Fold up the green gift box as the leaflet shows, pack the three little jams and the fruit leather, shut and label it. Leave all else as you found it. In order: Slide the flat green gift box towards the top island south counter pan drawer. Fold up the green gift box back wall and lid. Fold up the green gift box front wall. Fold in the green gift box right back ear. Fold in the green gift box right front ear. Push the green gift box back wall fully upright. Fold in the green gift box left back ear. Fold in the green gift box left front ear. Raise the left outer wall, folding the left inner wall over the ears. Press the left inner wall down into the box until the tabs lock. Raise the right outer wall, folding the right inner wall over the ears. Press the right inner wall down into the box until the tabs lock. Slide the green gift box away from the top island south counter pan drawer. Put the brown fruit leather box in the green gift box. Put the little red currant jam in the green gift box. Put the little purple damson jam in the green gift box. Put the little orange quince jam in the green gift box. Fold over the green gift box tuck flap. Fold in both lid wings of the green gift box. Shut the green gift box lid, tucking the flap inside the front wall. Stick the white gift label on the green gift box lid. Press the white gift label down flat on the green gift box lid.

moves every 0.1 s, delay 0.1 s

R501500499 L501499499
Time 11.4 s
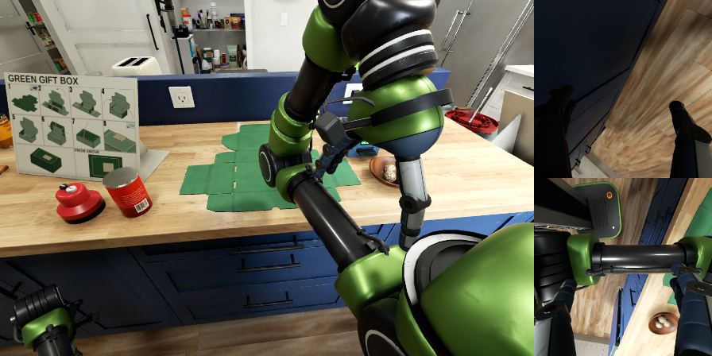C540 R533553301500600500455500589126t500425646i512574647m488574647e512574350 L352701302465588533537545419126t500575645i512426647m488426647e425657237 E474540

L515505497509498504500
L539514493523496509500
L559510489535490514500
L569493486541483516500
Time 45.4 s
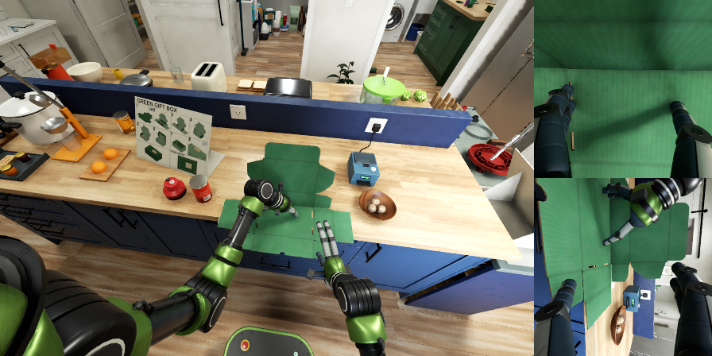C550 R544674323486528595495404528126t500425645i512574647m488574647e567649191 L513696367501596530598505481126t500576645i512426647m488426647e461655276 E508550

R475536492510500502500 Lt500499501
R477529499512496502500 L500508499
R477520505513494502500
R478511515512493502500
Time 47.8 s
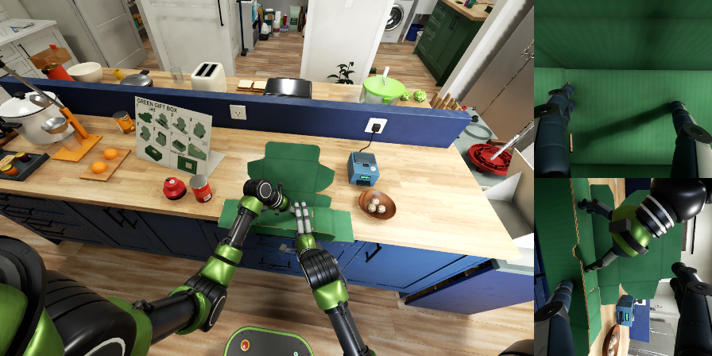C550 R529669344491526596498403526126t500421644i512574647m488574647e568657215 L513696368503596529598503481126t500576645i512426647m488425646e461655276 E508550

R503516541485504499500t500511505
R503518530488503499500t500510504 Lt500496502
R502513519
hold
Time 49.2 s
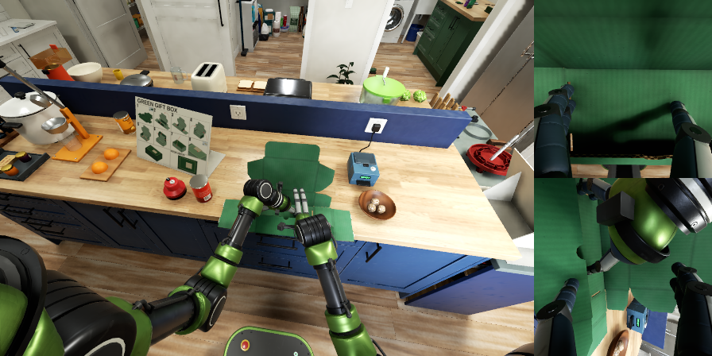C550 R530673356495545589498411545126t500428646i512574647m488574647e558660238 L513696368503595530598503482126t500576645i512426647m488426646e461655277 E508550

Rt500497499
Rt500497499 Lt500494502
Rt500497499 Lm500503502
Rt500496499
hold
Rt500496498
Rt500496498
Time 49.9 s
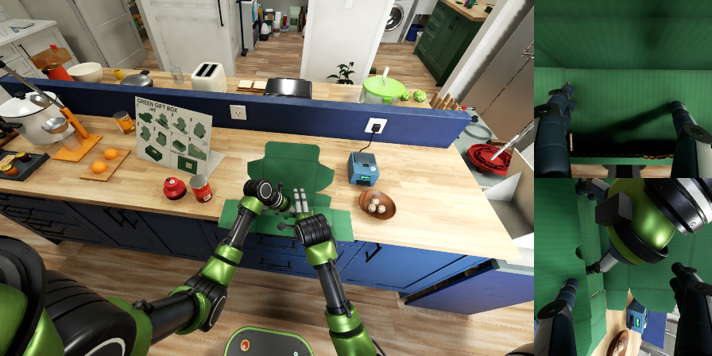C550 R530673357495545589498411545126t500426646i512574647m488574647e558660238 L513696368503595530598503482126t500576645i512426647m488426647e461655277 E508550

Rt500495498
Rt500495498 Lt500494503
hold
Rt500495497
hold
Rt500494497
Lt500493502
R502507505503499500500
R502507506503498500500
hold
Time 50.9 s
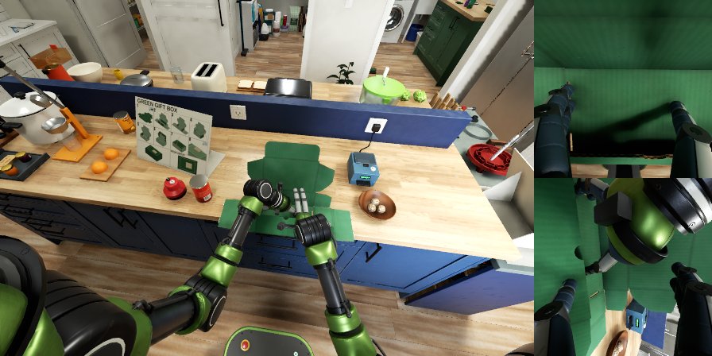C550 R530673357495545589498411545126t500425645i512574647m488574647e558660238 L513696368503595530598503482126t500575645i512426647m488426647e461655277 E508550

Rt500495498
Lt500493503
hold
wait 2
Rt500497499 Lt500493503
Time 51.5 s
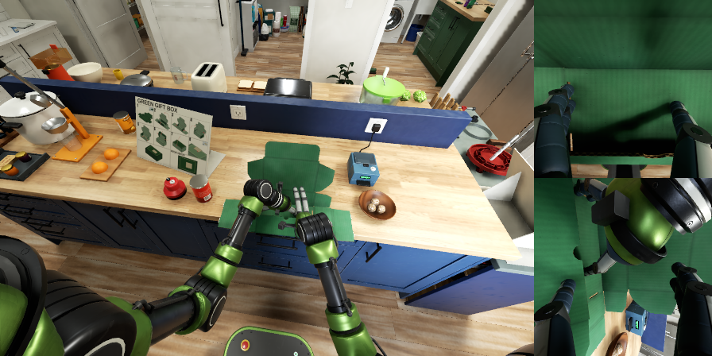C550 R530673357494545589498411545126t500424645i512574647m488574647e558660238 L513696368503595530598503482126t500575645i512426647m488426647e461655277 E508550

hold
hold
Lt500493503m500504501
hold
Rt500497499
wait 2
Rt500498499
R501506501504499499500
R501498490509499500500 Lm500503502
R500490477516498500500t500498498
R499488463520497501500
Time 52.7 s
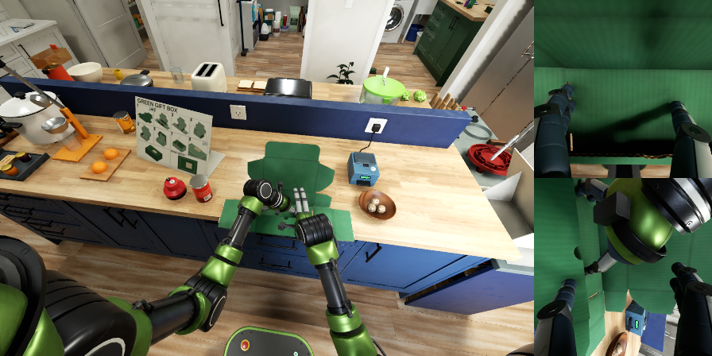C550 R530672356493543590497410543126t500425646i512574647m488574647e559660236 L513696368503596529598503482126t500575646i512426647m488426646e461655277 E508550

R498490453522496501500
R497499450519495502500 Lt500493503
R500502453514493500500
R512492461504487493500t500501501
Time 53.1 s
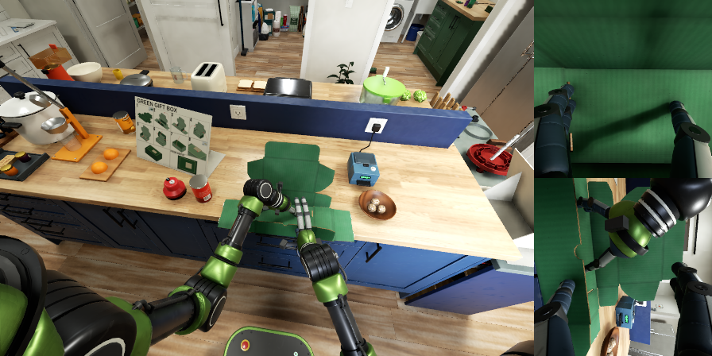C550 R529669343489523597498403523126t500423644i512574647m488574647e567657215 L513696368503596529598503482126t500575646i512426647m488426647e461655276 E508550

R526478470495481486500t500502502
R539471483490476483500 Lt500493502
R546472494488473483500 Lm500504501
R552476508488471485500t500501500
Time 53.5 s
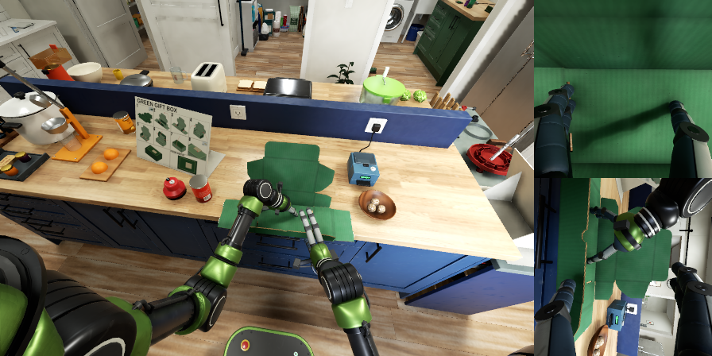C550 R536664332474525593482404521126t500424645i512574647m488574647e567654203 L513696368503596529598503482126t500575646i512426647m488426647e461655276 E508550

R556480519489470488500
R556486531491467490500 Lm500504501
R553491539492464492500 Lt500493503
R546499548494462495500
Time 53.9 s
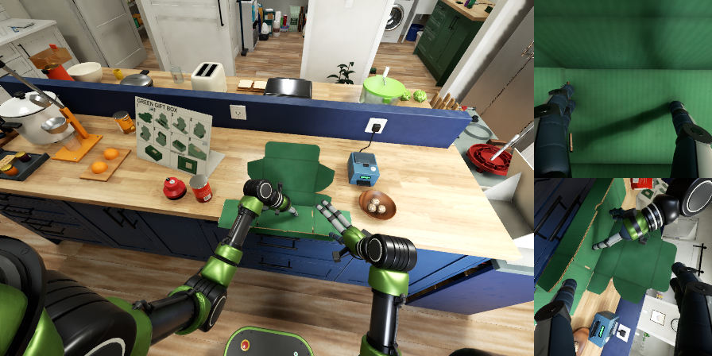C550 R553657336450542576460411523126t500425645i512574647m488574647e557659225 L513696368503596529598503481126t500575645i512426647m488426646e461655276 E508550

R539506554497462497500
R532513557500463499500
R526518558503464500500
R520524557506465502500
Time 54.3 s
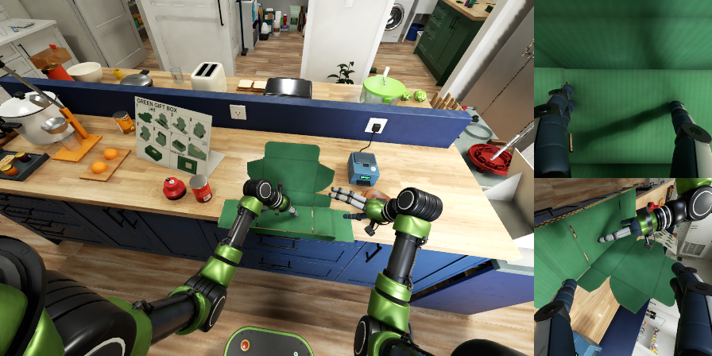C550 R566659353424547545450414506126t500425645i512574647m488574647e569656258 L513696368503596529598502481126t500575646i512426647m488425646e461655276 E508550

R514530555509466503500 Lt500494502
R507536545512469503500 Lm500505502
R500539534513471503500
R486534521510479502500
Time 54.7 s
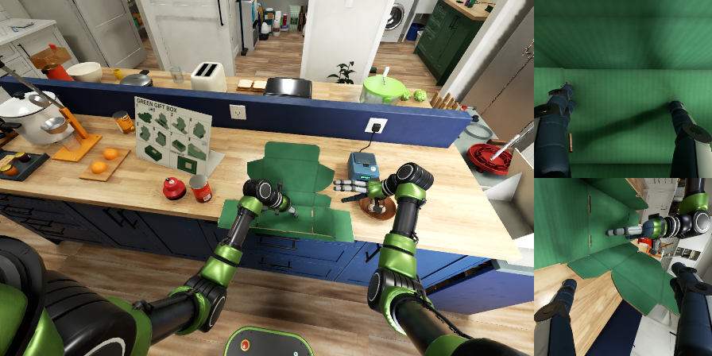C550 R571668371410541514457413478126t500425645i512574647m488574647e579645281 L513696367503596529598502481126t500575645i512426647m488425646e461655275 E508550

R474526510506488501500
R464519503502495500500
R462513499501498499500 Lt500495503m500506503
R471508498
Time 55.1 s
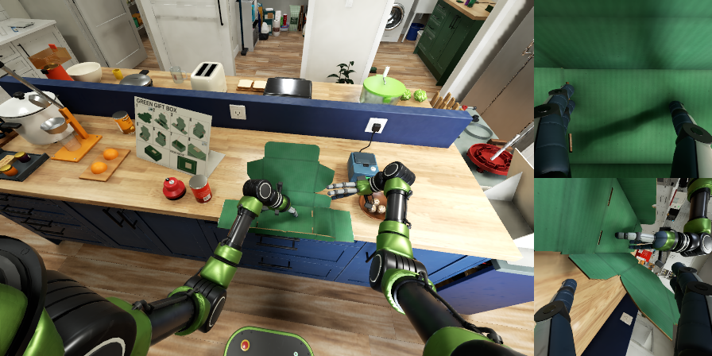C550 R564677375408538500465414463126t500425645i512574647m488574647e579640288 L513696367503596529598502481126t500575645i512426647m488425646e460655275 E508550

hold
R494502499500500500500
hold
Lt500495502
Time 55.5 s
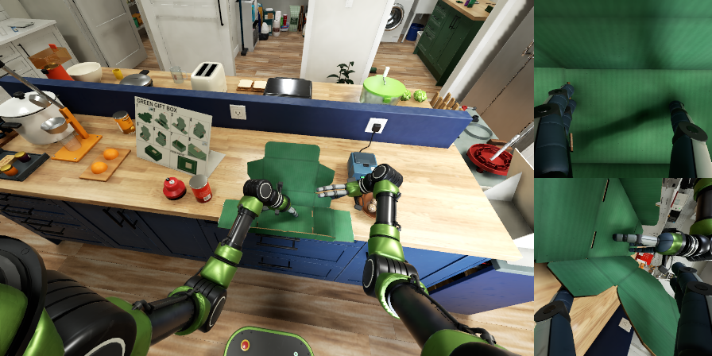C550 R558679375408539499464415462126t500425645i512574647m488574647e576642287 L513696367503596529598503481126t500575646i512426647m488426647e461655276 E508550

hold
R500498496 Lt500495501
R499494486500501500500 Lm500505501
R497491477499503500500
R494489472499504499500
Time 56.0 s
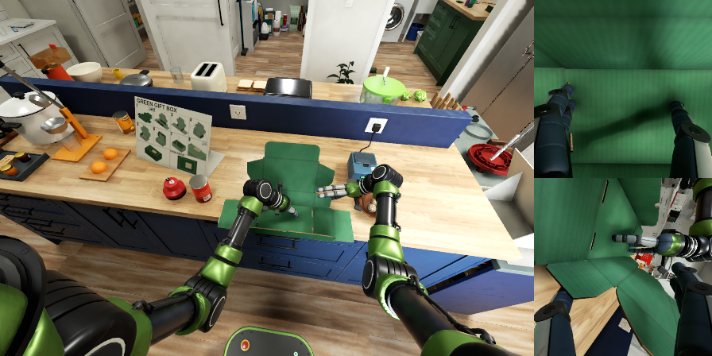C550 R557679374408539499464414462126t500425645i512574647m488574647e576643285 L513696367503596529598503481126t500575645i512426647m488426647e461655275 E508550

R488490472499504498500
R481491475499505497500
R475493479498505498500
R471495485498505500500 Lm500505502
